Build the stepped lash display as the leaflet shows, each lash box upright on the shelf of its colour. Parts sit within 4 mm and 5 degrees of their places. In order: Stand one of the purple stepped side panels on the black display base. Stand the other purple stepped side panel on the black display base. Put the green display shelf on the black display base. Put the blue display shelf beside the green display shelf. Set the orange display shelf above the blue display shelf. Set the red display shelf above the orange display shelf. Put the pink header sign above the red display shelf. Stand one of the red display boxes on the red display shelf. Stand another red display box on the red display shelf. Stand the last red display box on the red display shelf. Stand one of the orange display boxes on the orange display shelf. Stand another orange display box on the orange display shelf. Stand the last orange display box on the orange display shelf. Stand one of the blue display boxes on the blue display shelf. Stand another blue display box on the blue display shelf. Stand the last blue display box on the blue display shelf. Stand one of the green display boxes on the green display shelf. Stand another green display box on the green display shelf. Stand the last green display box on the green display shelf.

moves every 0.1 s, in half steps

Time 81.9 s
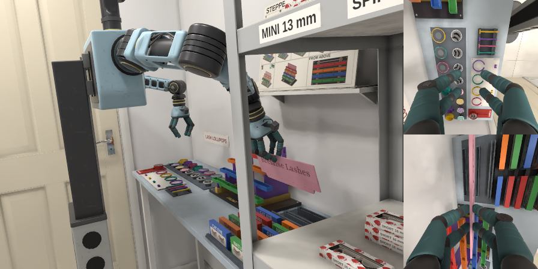C508 R552558501533593514415536461000t519494631i519509631m481509630r481494630e505482424 L474553627501600500409501458032t519524631i519476632m481475632r481524631e403478651

R472460623496500504500e569528578
R473458625496500504500e570526592
R473456625496500504500e567522603
R472456623496500504500e562514609
R470456623496500504500e554512616
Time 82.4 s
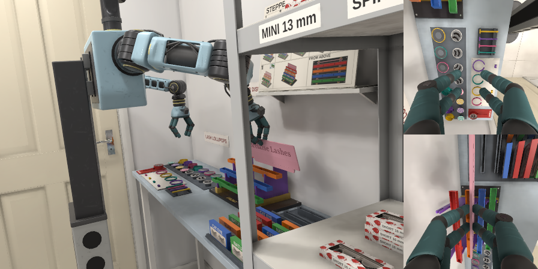C508 R547549528530595511414532461000t519494631i519509631m481509630r481493630e519488444 L474553628501600500409501458032t519524631i519476632m481475632r481524631e403479651

R472458623e545508623
R472458623498500504500e535506625
R472458623498500504500e527496628
R472456623498500504500e517494633
R476458622496500504500
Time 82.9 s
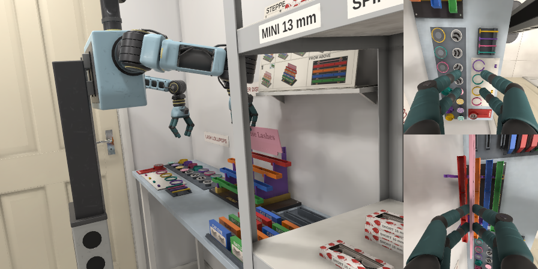C508 R542541555526596509413528460000t519494631i519509631m481509630r481493630e527488471 L474553628501600500409501458032t519524631i519476632m481475632r481524631e403478651

R488460621
R518468613498500502500
R547478600
R563490577
R563502553
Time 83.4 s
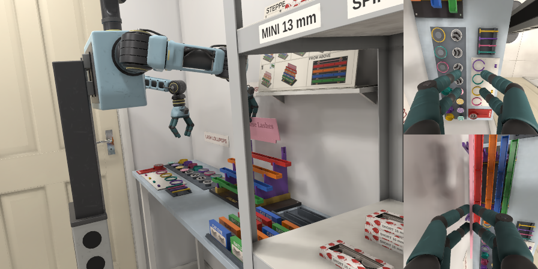C508 R548536578524597507412524460000t519494631i519509631m481509630r481493630e525485496 L474553628501600500409501458032t519524631i519476632m481475632r481524631e403479651

R547512528
R527516512
hold
R504506496
hold
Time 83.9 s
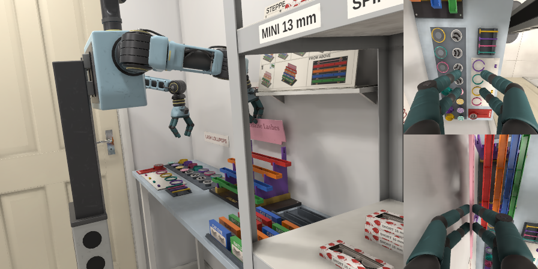C508 R553538581525597507412526460000t519494631i519509631m481509630r481493630e523485501 L474553628501600500409501458032t519524631i519476632m481475632r481524631e403479651

R500500496
hold
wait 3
R497498494
hold
hold
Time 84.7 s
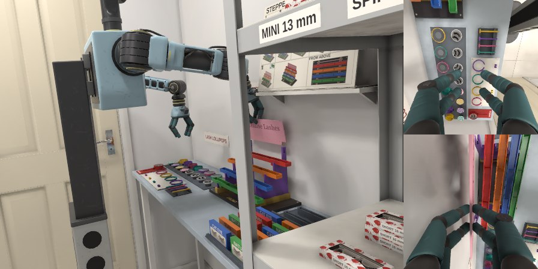C508 R553539581525597508412526460000t519494631i519509631m481509630r481493630e523485501 L474553628501600500409501458032t519524631i519476632m481475632r481524631e403479651

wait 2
R497502494
R497506492
R497510492i500484492m500487494r500509496
R497510494
R497512494
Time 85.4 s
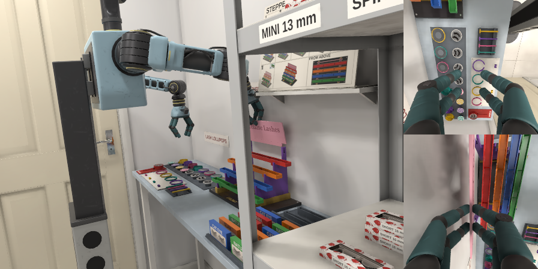C508 R553540580525597508412526460000t519493631i519509631m481509630r481493630e523486500 L474553628501600500409501458032t519524631i519476632m481475632r481524631e403479651

R498512496
R500512496
R500512496
R500512496
R502510498
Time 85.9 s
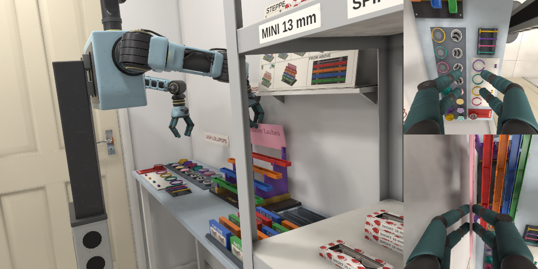C508 R553543580525597508412526460000t519493631i519509631m481509630r481493630e523488500 L474553628501600500409501458032t519524631i519476632m481475632r481524631e403479651

R506508499
hold
hold
hold
hold
R500500498500500498500
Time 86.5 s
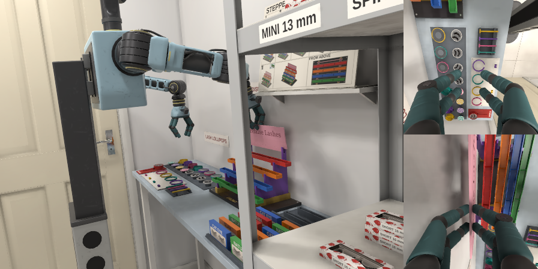C508 R554545580525597508412526460000t519493631i519509631m481509630r481493630e523488501 L474553628501600500409501458032t519524631i519476632m481475632r481524631e403479651

R502504498502498496500
R504508500505498492500
R504510498505500492500
R504510498507500489500
R504512498505500492500
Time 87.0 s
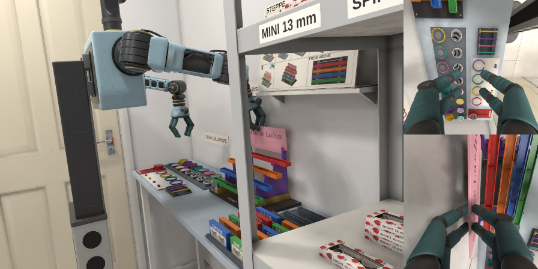C508 R555546581529595510414531460000t519493631i519508631m481508630r481493631e523489500 L474553628501600500409501458032t519524631i519476632m481475632r481524631e403479651

R502512498505500492500
R502512498503500494500
hold
hold
hold
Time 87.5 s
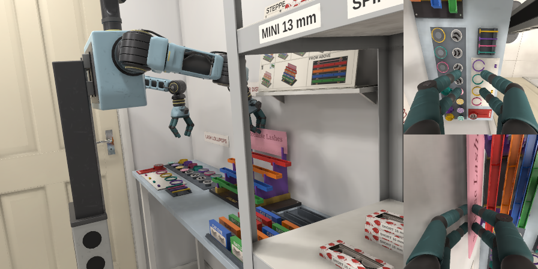C508 R555549581533594512415535461000t519492631i519508631m481508630r481492631e523490499 L474553628501600500409501458032t519524631i519476632m481475632r481524631e403479651

R498496496i500487494m500490495r500510496
Rt500503498i500494497m500495498r500504498
Rt500499500i500501500m500501500r500499500
R500492496t500497500i500503500m500503500r500497500
R500478496t500496500i500504500m500505500r500496500
R494462495t500494500i500505500m500506501r500495500
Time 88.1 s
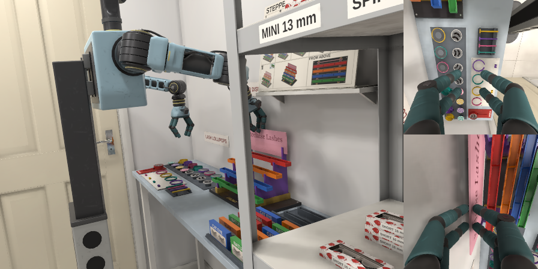C508 R556547581533593513415535461007t519488631i519512631m481512630r481489631e523490498 L474553628501600500409501458032t519524631i519476632m481475632r481524631e403479651

R471460484t500496500
R443470469i500502500m500502501
R427490446500500502500
R427508426498500504500
R448532404497500508500
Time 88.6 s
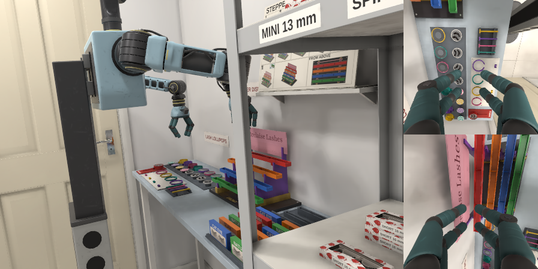C508 R544543572533594513415535461013t519485631i519514631m481515631r481485631e526489490 L473553628501600500409501458032t519524631i519476632m481475632r481524631e403479651

R469548390495500512500
R486558381493500515500
R492562378493500515500i500501500m500501500
R494564378493500515500
R494564378493500515500
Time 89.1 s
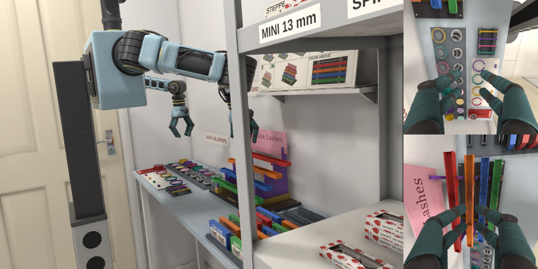C508 R540555547524597510412525459013t519485631i519515631m481515631r481485631e526493468 L474553628501600500409501458032t519524631i519476632m481475632r481524631e403479651

R494562378493502515500
R496562378493502513500t500499500r500499500
R496562380493502513500
R496562380495500512500
R494560380495500514500e465488423 L498500498
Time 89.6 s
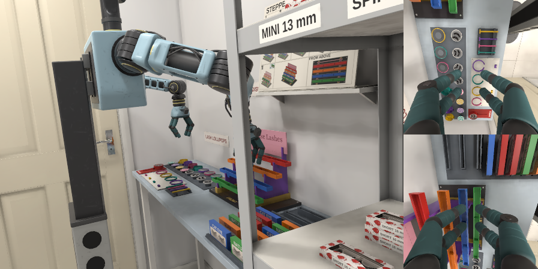C508 R539569521514599506410515459014t519484631i519515631m481516631r481484631e519494447 L474553628501600500409501458032t519524631i519476632m481475632r481524631e403479651

R494560380495500514500i500501500e466482429
R494560382493500513500
R494562382493500513500
R494562384495500512500
R495562390495500512500
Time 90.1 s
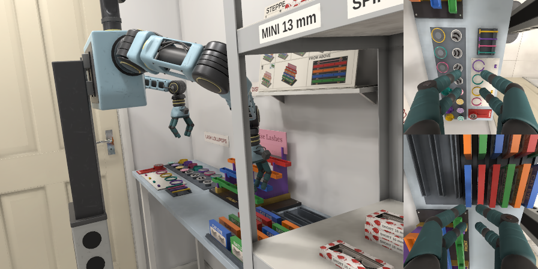C508 R537583496504600502409504459015t519484631i519516631m481516631r481484631e511491433 L474553628501600500409501458032t519524631i519476632m481475632r481524631e403479651

R496560412
R497556436497500506500
R497546464
R497534484
R498518498
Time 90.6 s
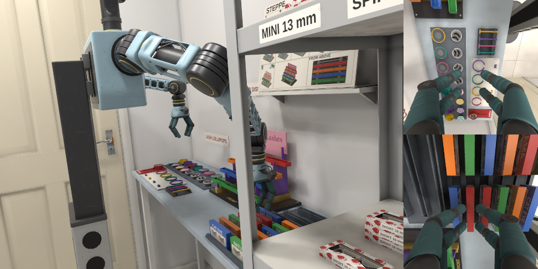C508 R537593485500600500409500459015t519484631i519516631m481516631r481484631e508492431 L474553628501600500409501458032t519524631i519476632m481475632r481524631e403479651

R498508500
hold
hold
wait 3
R498500502
hold
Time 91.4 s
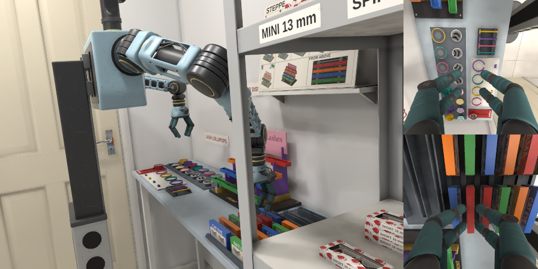C508 R537594486500600500409500458015t519484631i519516631m481516631r481484631e508493431 L474553628501600500409501458032t519524631i519476632m481475632r481524631e403479651

R498500502
hold
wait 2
R498510500
R498520500
R498530500
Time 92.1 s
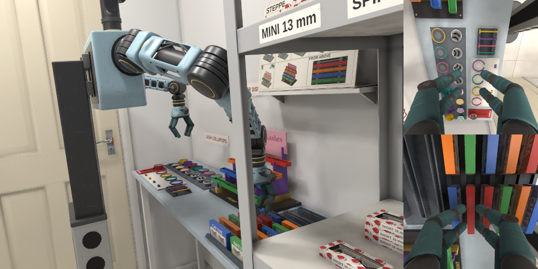C508 R537596486500600500409500458015t519484631i519516631m481516631r481484631e509494432 L474553628501600500409501458032t519524631i519476632m481475632r481524631e403479651

R498530500
R498526500
R498520498t500506500i500495500m500495500r500506500
R498512498m500499500
R498508498t500502499i500498499m500498499r500502499
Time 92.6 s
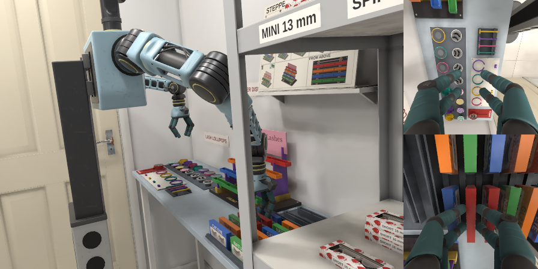C508 R537601486500600500409500459013t519486632i519515632m481515632r481486632e509496434 L474553628501600500409501458032t519524631i519476632m481475632r481524631e403479651

Rt500504497i500492496m500492496r500507496
R498502498t500508496i500486494m500485494r500513494
R498482498t500511495i500483492m500483492r500517492
R498456498i500484493m500484493r500516493
R500428500
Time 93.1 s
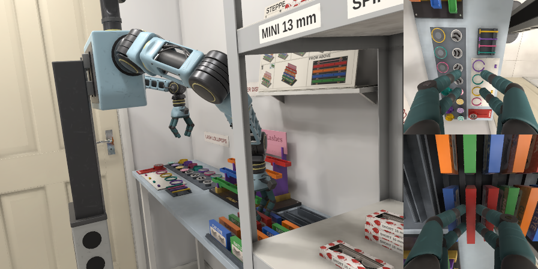C508 R537599486500600500409500459011t519487631i519514631m481514630r481487631e509495433 L474553628501600500409501458032t519524631i519476632m481475632r481524631e403479651

R498412502
R498408518
R495412541502500498500
R494428575501500494500e522492520
R491446601503500492500e534506541
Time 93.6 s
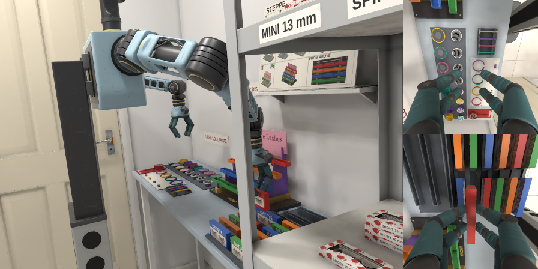C508 R537581492502600501409502459011t519487630i519514631m481514630r481487631e508489430 L473553627501600500409501458032t519524631i519476632m481475632r481524631e403479651

R490458619505500490500
R489462625505500490500
R489462625505500490500
R489462625505500490500
R490462623507500489500
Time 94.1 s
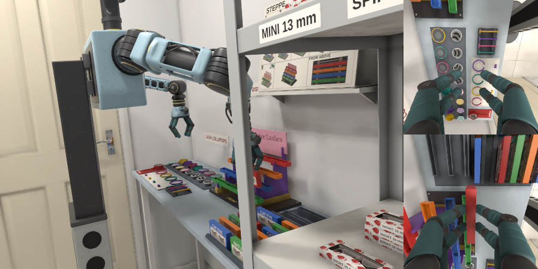C508 R535572518510599504409510459011t519487630i519514631m481514630r481487631e518494444 L474553628501600500409501458032t519524631i519476632m481475632r481524631e403478651

R490462623507500489500
R490462623507500489500e531510600
R488462623505500490500
R488460623505500488500
R488460623507500487500
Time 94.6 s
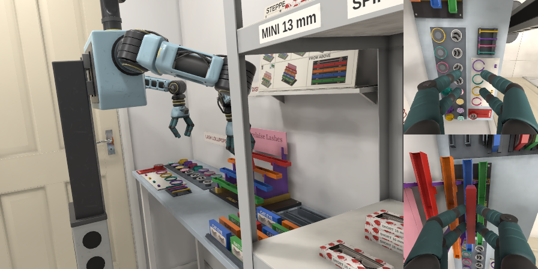C508 R534564546517598507410519460011t519487630i519514631m481514630r481487631e524497466 L474553628501600500409501458032t519524631i519476632m481475632r481524631e403478651

R488462623507498487500
R490462623507498489500
R490462623507500489500
R494464623507500489500
R506472620505500492500
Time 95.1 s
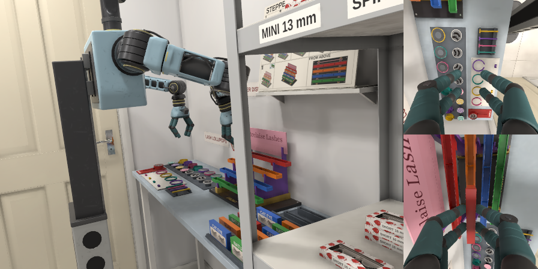C508 R533556573525596511412527460011t519487630i519514631m481514630r481487631e523496491 L473553628501600500409501458032t519524631i519476632m481475632r481524631e403478651

R520482615503500494500
R528500592504500496500
R526516566
R519526535
R511526513
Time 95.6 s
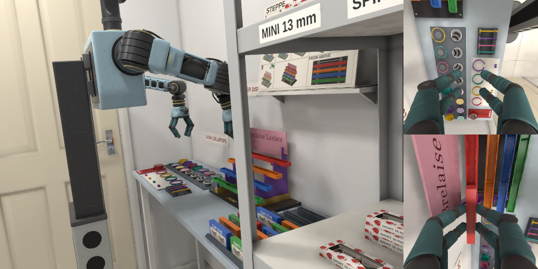C508 R538556593528595512413530461011t519487630i519514631m481514630r481487631e516495510 L473553628501600500409501458032t519524631i519476632m481475632r481524631e403478651

R504518500
hold
hold
hold
hold
hold
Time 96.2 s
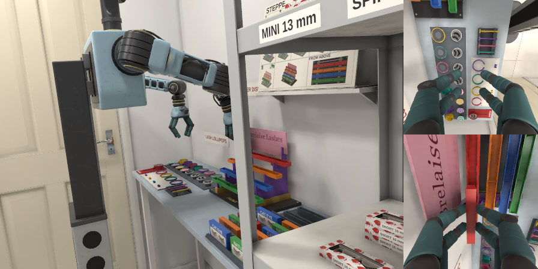C508 R538559593528595513413531461011t519487630i519514631m481514630r481487631e515496510 L473553628501600500409501458032t519524631i519476632m481475632r481524631e403478651

R499498494
hold
R499498494
hold
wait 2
R499506494
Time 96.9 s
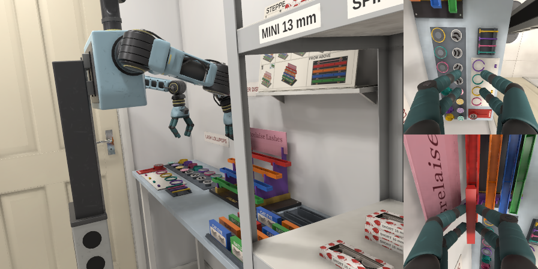C508 R538559593528595513413531461011t519487630i519514631m481514630r481487631e516496510 L473553628501600500409501458032t519524631i519476632m481475632r481524631e403478651

R501512494502498500500
R501518494
R502516496
R500510496
hold
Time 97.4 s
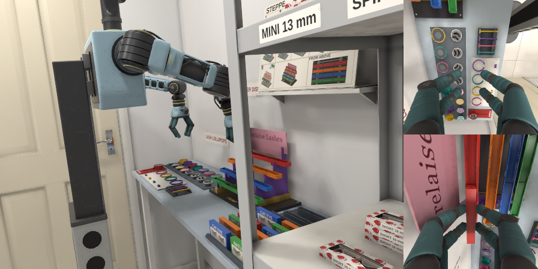C508 R539562592528595514414531460011t519487630i519514631m481514630r481487631e515497509 L473553628501600500409501458032t519524631i519476632m481475632r481524631e403478651

hold
hold
R500500498502500496500t500505498i500492497m500492497r500508497
R502500500503500492500t500499500i500499500m500501500r500501500
R504500500505500488500t500498500i500502500m500502500r500498500
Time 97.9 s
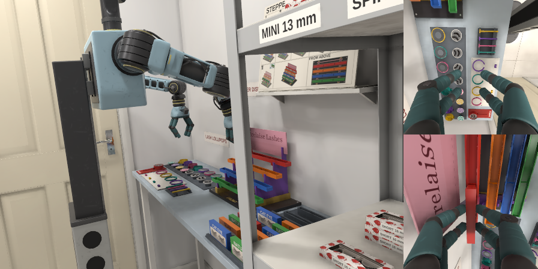C508 R539562593531594515415534460013t519486631i519515631m481515631r481486631e515497509 L473553628501600500409501458032t519524631i519476632m481475632r481524631e403478651

R506498499507500485500t500499500i500501500m500501500r500499500
R506492499507500487500t500498500i500502500m500502500r500498500
R504482498505500490500t500497500i500503500m500503500r500497500
R493468491503500494500t500497500i500504500m500503500
R480458476i500502500m500502500r500497500
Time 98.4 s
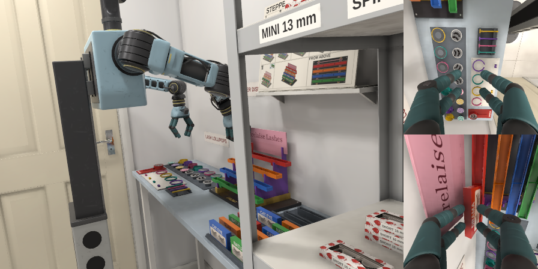C508 R540559593538591518418542462021t519482631i519519631m481519631r481482631e517497507 L474553628501600500409501458032t519524631i519476632m481475632r481524631e403478651

R462466449500500500500t500498500
R453484420498500504500t500499500
R461508395495500508500
R476526382493500513500
R489536374493500513500
